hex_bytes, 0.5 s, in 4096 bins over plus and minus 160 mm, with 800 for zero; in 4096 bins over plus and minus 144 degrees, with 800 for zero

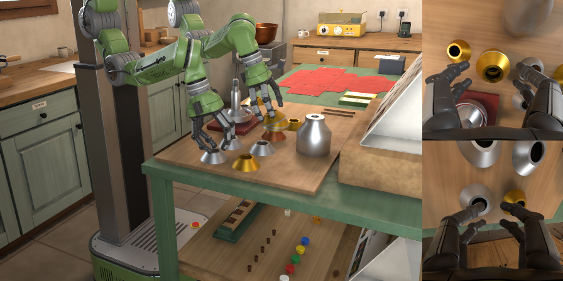R 7 419 1001, 29 95 -10, 90 -31 -32, 26, tips 18 -21 146, 18 21 147, -18 21 146, -18 -21 147. L 169 380 1169, 34 93 -9, -37 5 -93, 81, tips 19 48 146, 18 -49 147, -18 -49 146, -18 49 147. Base. Camera 481, -1 38 93, 100 3 0

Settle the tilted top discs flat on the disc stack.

800800800800800800CA080080080080080080080080080080080080080E80295C7F280B8155A2800800800800800800800800800800800800800800800
